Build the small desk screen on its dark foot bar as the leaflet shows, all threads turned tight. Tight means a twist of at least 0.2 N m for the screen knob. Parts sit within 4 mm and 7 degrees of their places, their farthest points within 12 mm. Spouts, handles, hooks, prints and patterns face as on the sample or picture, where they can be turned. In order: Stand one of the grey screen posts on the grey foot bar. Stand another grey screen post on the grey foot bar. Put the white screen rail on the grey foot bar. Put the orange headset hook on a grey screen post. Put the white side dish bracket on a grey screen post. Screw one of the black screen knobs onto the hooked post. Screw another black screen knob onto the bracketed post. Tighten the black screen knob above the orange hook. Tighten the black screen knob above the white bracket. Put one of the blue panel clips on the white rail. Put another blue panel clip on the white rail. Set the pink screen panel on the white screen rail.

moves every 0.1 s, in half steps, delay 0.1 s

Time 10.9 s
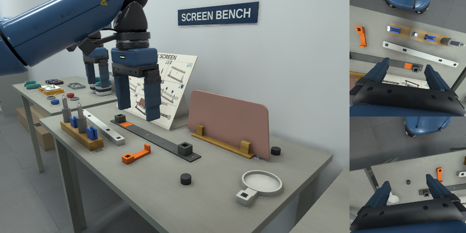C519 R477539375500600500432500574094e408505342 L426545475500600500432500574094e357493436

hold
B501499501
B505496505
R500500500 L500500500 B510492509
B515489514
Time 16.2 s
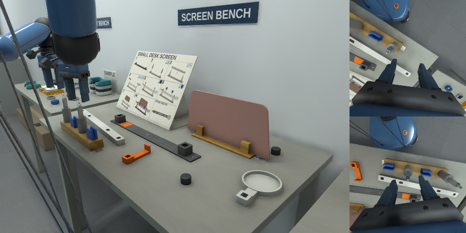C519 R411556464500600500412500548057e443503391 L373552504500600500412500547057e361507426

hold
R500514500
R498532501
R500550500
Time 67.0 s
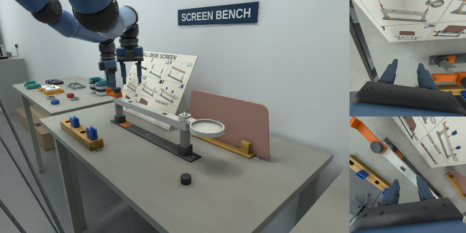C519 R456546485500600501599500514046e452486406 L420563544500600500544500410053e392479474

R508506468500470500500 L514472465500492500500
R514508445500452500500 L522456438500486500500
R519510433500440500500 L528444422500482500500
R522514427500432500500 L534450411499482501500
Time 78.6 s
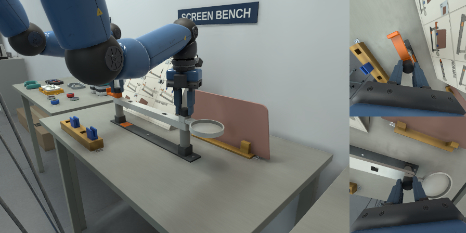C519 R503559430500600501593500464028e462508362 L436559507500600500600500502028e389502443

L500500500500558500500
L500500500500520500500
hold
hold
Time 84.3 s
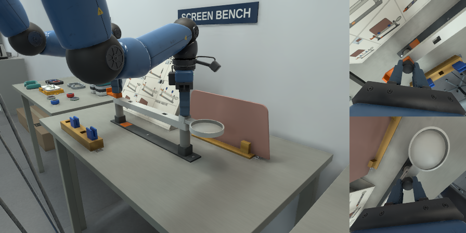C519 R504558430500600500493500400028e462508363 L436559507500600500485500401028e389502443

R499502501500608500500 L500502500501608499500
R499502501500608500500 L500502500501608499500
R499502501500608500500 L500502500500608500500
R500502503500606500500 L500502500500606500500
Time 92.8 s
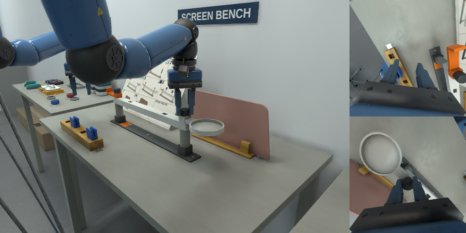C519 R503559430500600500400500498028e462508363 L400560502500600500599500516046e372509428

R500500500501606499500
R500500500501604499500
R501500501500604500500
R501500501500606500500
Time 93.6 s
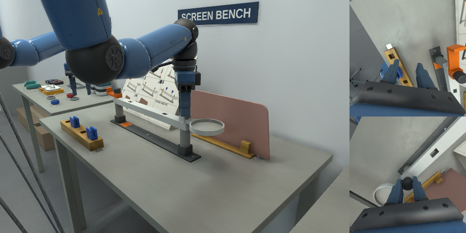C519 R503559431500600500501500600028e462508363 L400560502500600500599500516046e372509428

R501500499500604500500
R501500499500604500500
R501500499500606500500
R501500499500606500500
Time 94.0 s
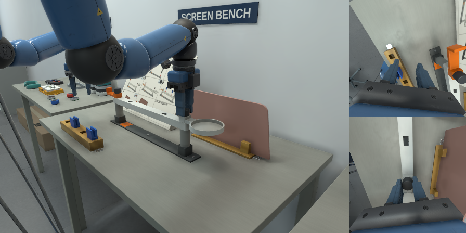C519 R503559431500600500572500569028e462508363 L400560502500600500599500516046e372509428

R501500499500604500500
R501500499500606500500
R500500497500600500500
R500500500500566500500
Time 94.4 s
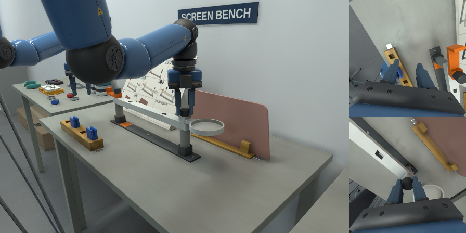C519 R503559431500600500600500500029e462508363 L400560502500600500599500516046e372509428

hold
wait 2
R501500499500504500518
hold
hold
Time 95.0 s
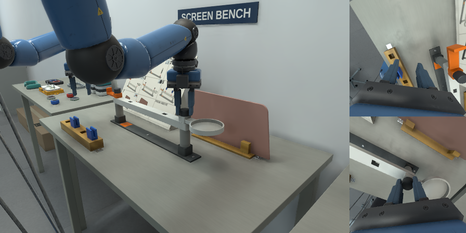C519 R503559431500600500598500481028e462508363 L400560502500600500599500516046e372509428

hold
hold
hold
R497488500
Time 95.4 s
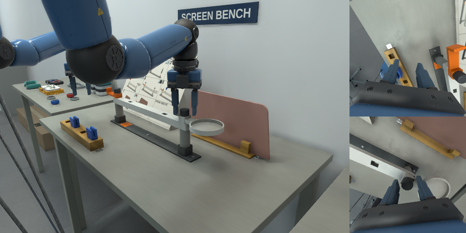C519 R504559430500600500598500479046e462508363 L400560502500600500599500516046e372509428

R497468500500498500500
R483454505500490500500
R453446511500480500500
R424458516500472500500
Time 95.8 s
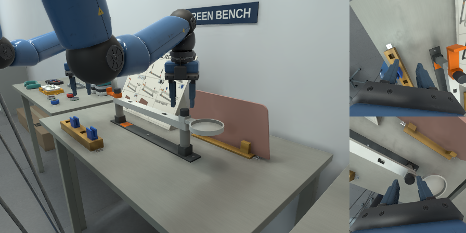C519 R501552431500600500599500485046e462508363 L400560502500600500599500516046e372509428

R405482521500470500500
R397504525500470500500
R396514524499470501500
R397522522500470503500
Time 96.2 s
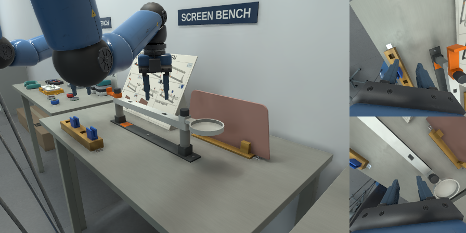C519 R480549436501600500600499508046e456509362 L400560502500600500599500516046e372509428

R399528524501470501500
R400532525501470501500
R402536524501470501500
R404542524501470501500
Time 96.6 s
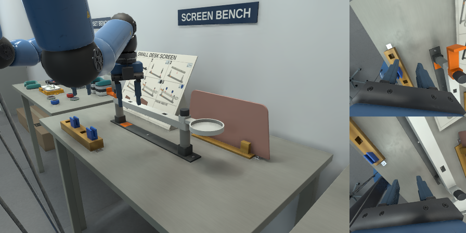C519 R457555441500600500595500530046e452509362 L400560502500600500599500516046e372509428

R404546524500470500500
R406550522500470500500
R410556521501470501500
R419562521500470503500
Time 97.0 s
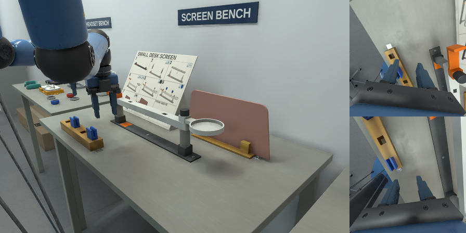C519 R436566446501600500586499552046e447508366 L400560502500600500599500516046e372509428

R432568518500472503500
R453564511501480501500
R480550505
R497532503501498501500
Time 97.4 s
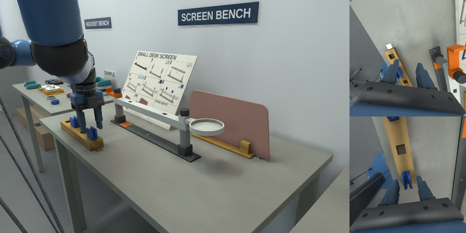C519 R423580449500600500575500566046e443506373 L400560502500600500599500516046e372509428

R503514500
hold
hold
hold
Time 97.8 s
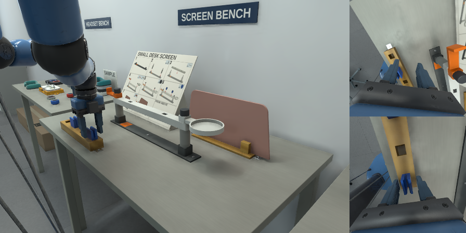C519 R424582449500600500575500566046e442506374 L400560502500600500599500516046e372509428

R499500499500500500460
R500500500500500500460
R500500500500500500460
hold
R500500500500500500463
hold
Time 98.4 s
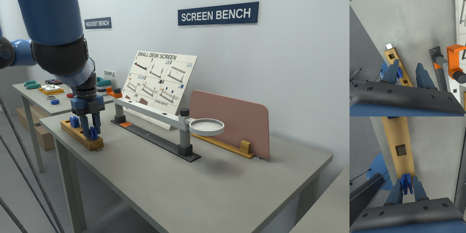C519 R424583449500600500575500566022e442506374 L400560502500600500599500516046e372509428

hold
hold
R500486500 L500502494500496500500
R500464500 L499508484500490500500
R519448494 L497518470500482500500
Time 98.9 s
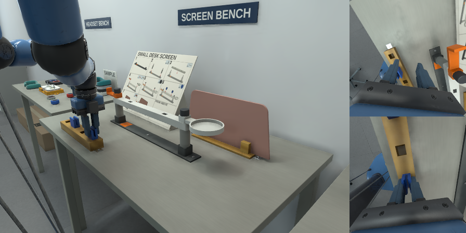C519 R424581449500600500575500566020e442506373 L400560502500600500599500517046e372509427

R550446483 L494526456500474500500
R574452474 L496530446500468500500
R587462470 L496532443500466500500
R594468475 L496534443500464500500
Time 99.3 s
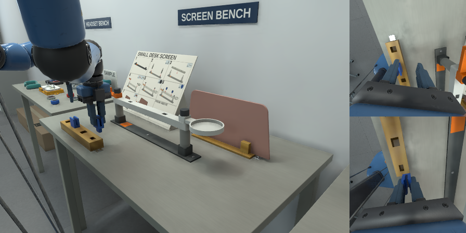C519 R433570446499600500575500566020e446508367 L399565493500600500594500535046e369511419

R597470480 L495534445500464500500
R597470489 L494540453500468500500
R595468499 L496546463500470500500
R596468509 L498546477500478500500
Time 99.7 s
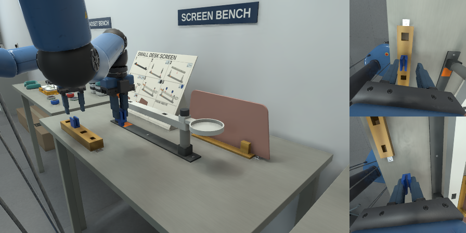C519 R454563442499600500575500566020e451509362 L398574481500600500581500559046e365511409

R597470519 L499540490
R594472524 L500528500
R588476527 L501512501
R573486522
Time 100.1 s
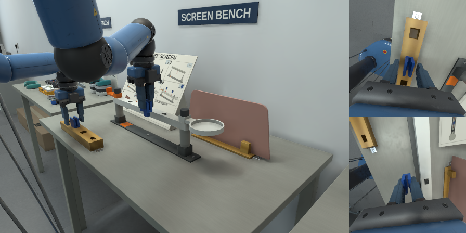C519 R475557445499600500575500566020e456508368 L398582478500600500575500566046e364511407

R549498514
R527502508
R508502503
R501500501
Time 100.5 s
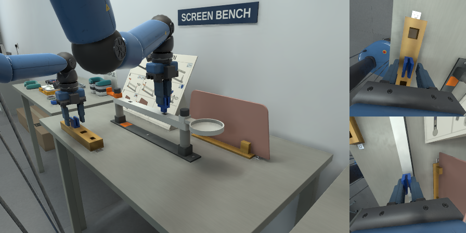C519 R487556449499600500575501566020e461505374 L398583478500600500575500566046e364511407

hold
hold
R500512500
R500524500
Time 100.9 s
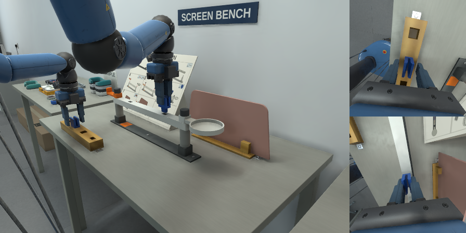C519 R487556449500600500575500566020e461505374 L398583478500600500575500566046e364511407

R500530497500498500500
R499530499
R500526500
R500520500
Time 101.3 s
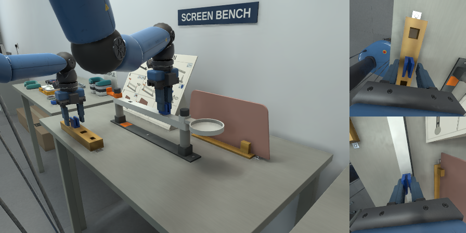C519 R487562449500600500574500567020e461505374 L398582478500600500575500566046e364511407

hold
hold
R500508500
R500504500
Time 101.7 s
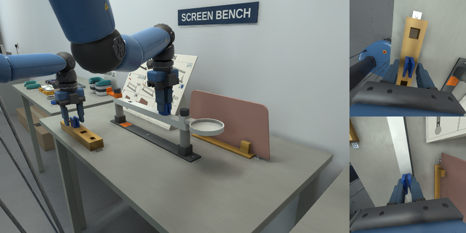C519 R487562449500600500574500567020e461505374 L398582478500600500575500566046e364511407

R500502500
hold
hold
R500502500500500500519 L500500500500500500460
L500500500500500500460
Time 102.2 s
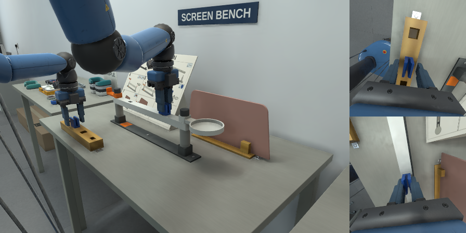C519 R487562449500600500574500567020e461505374 L398582478500600500575500566046e364511407

L500500500500500500460
hold
L500500500500500500463
hold
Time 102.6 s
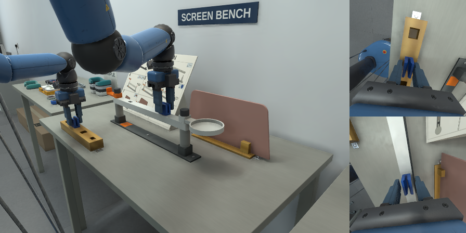C519 R487562449500600500574500567039e461505374 L398583478500600500575500566022e364511407

hold
hold
R500488500 L500486500
R500472500 L500464500
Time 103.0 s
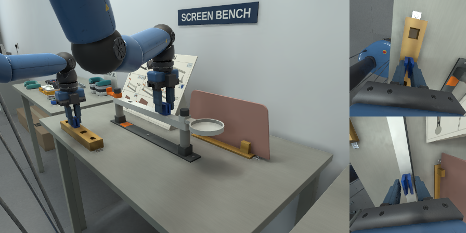C519 R487562449500600500574500567039e461505374 L398583478500600500575500566020e364511407

R506448500 L517446503
R513422499 L544434508
R535422500 L570438514
R564442501 L587452517
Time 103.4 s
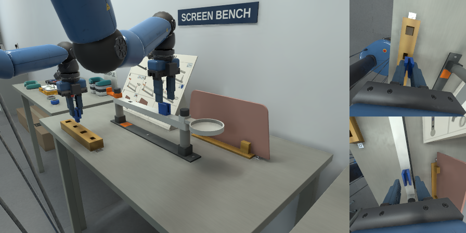C519 R488551449500600500574500567039e461505375 L402572479500600501575500566020e364511409

R586470501 L596462520
R599494500 L598468520
R602508500 L600468519
R600510499 L600466519
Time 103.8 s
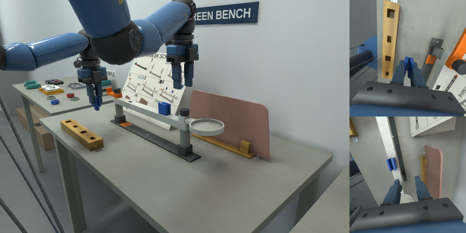C519 R506543449499600500574500567039e469501380 L422563483500600500575500566020e373510420

R598510499 L596466517
R598512499 L591470518
R585530500 L577482515
R564556501 L553498510
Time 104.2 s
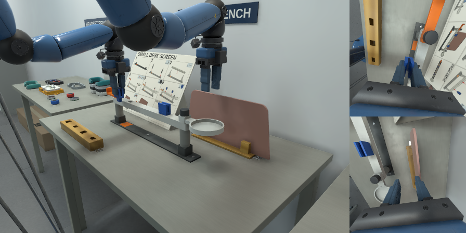C519 R528546449499600500574501567039e481495385 L444556487500600500575500566020e387506432

R537576498 L530504505
R513586499
R500578500
R496560501
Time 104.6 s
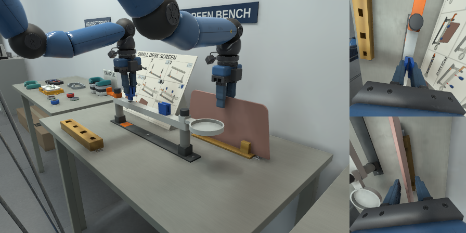C519 R538561449499600500574501567039e487490388 L452556489500600500575500566020e393503435

R496536501
R497514500 L500500500
hold
hold
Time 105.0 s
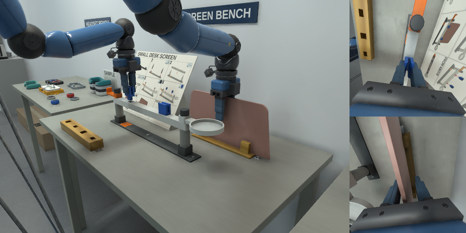C519 R537570449500600500574500567039e489488390 L452556489500600500575500566020e393503435

hold
hold
L500512500
R500500500 L500524500
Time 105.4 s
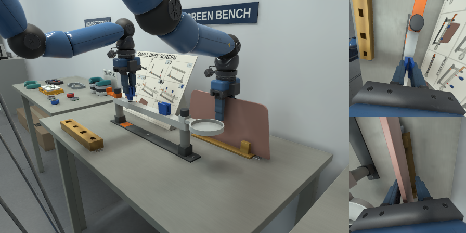C519 R537570449500600500574500567039e488488390 L452556489500600500575500566020e393503435

L500530500
L499530499
L499526499
L499520499
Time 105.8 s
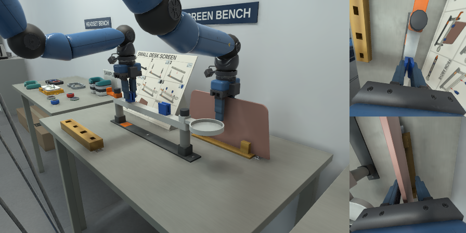C519 R537570449500600500574500567039e488488390 L452562489500600500575500566020e393503435

hold
hold
L500508500
L499502499
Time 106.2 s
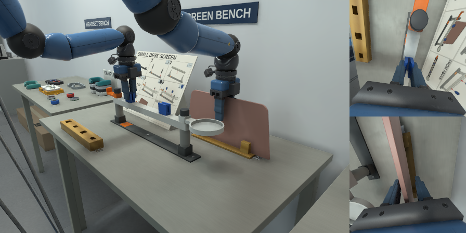C519 R537570448500600500574500567039e488488390 L452562489500600500575500566020e393503435

hold
hold
hold
R499498499500502500461 L500502500500500500519
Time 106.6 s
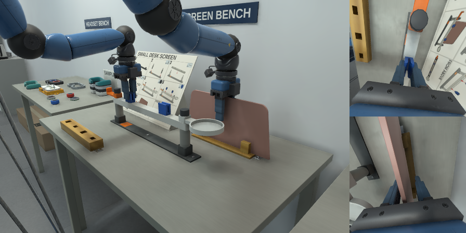C519 R537570449500600500574500567039e489488390 L452562489500600500575500566020e392503435

R500500500
R500500500500500500500
hold
R500500500
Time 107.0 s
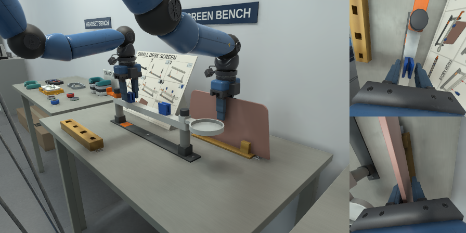C519 R537570449500600500575500566017e488488390 L452562489500600500575500566039e393503435

L499498499
R500498500 L499494499
R500488500 L500478500
R500474500 L499456499
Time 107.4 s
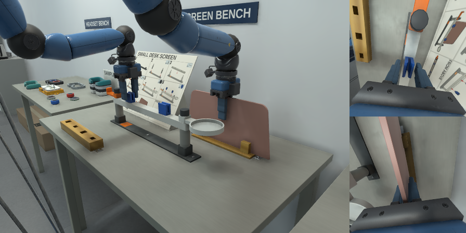C519 R537570449500600500575500566010e488488390 L452561489500600500575500566039e392503435

R500454500 L486434488
R499432501 L468424472
R493412504 L445448453
R481398509 L426486435
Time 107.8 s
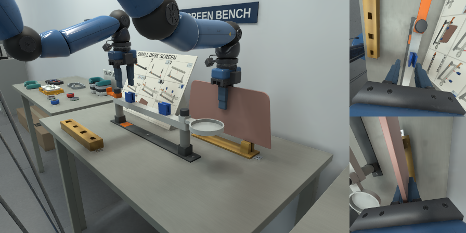C519 R537559449499600500575501566010e487490388 L447547485500600501575499566039e390505433

R463402521 L417514429
R444412534 L419530431
R426430544 L426544435
R416448551 L435550443
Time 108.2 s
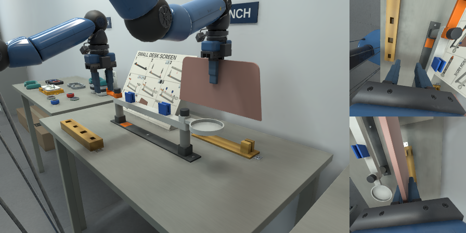C519 R528539455500600500575500566010e483492389 L430551470500600500575499566039e375510419

R409460549 L456546462
R405466545 L477536478
R401474538 L492520491
R397482528 L497506497
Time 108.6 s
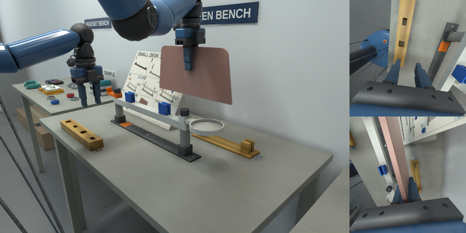C519 R507530465500600500575500566010e475491394 L422560462500600500575500566039e364511409

R393490518
R391496509
R394500504
R401506500
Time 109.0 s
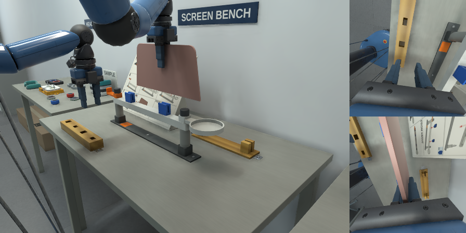C519 R484529469500600500575500566010e465494395 L422560463500600500575500566039e363511408

R426512500
R456516500
R482510501
hold
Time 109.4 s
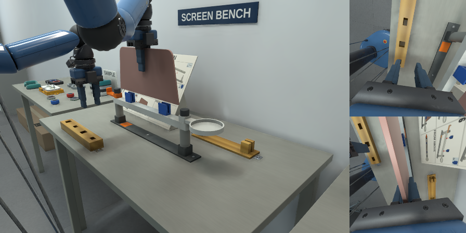C519 R469532469500600500575500566010e458496393 L421560462500600500575500566039e363511408

hold
hold
R499510499
R499522499
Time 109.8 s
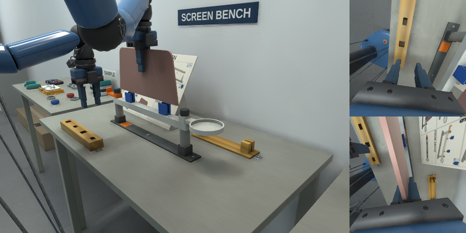C519 R470532469500600500575500566010e458496393 L422560462500600500575500566039e363511408

R500526497
R501526499
R501532499
R501534499
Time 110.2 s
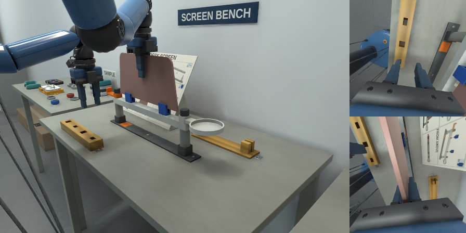C519 R469538469500600500575500566010e458497392 L422560462500600500575500566039e363511408

R501526499
R500518500
R500514500
hold
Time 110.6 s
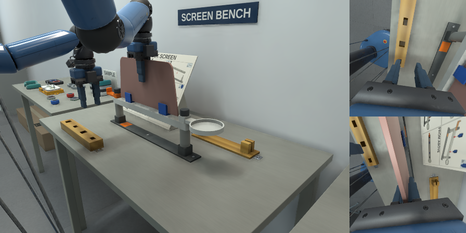C519 R469541469500600500575500566010e457497392 L421560462500600500575500566039e363511408

R501508499
R501502499
R500500500
hold
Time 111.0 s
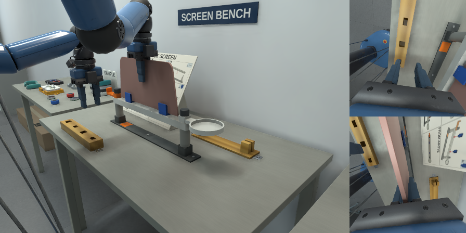C519 R469541469500600500575500566010e457497391 L422560462500600500575500566039e363511408

hold
hold
R500502500500500500540 L500500500
hold
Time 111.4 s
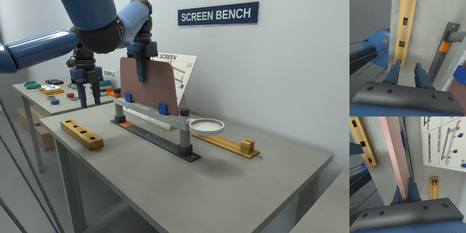C519 R469541469500600500575500566010e457497391 L422560462500600500575500566039e363511408

hold
hold
hold
hold
hold
